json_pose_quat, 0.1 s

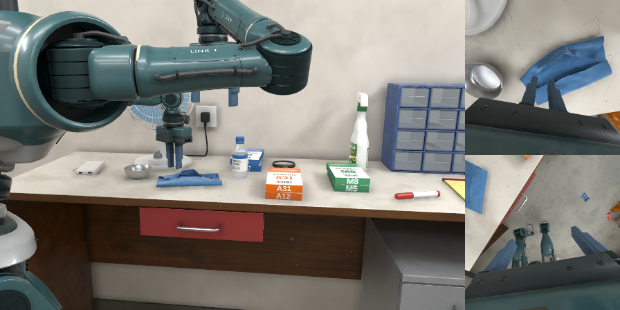R 380 -172 395, 0 0 -100, 0 -100 0, 110. L 530 164 161, 0 -1 -100, 18 -98 1, 22. Base. Camera -247 -827 469, 71 67 -22, 69 -72 1
{"right": {"position": [0.380, -0.172, 0.395], "rotation": [0.000, 1.000, 0.000, 0.000], "gripper": 0.110}, "left": {"position": [0.530, 0.164, 0.161], "rotation": [0.003, 0.996, 0.091, 0.000], "gripper": 0.022}, "base": [0.000, 0.000, 0.000]}

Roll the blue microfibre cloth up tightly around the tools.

{"left": {"position": [0.526, 0.167, 0.157], "rotation": [0.003, 0.998, 0.065, 0.000]}}
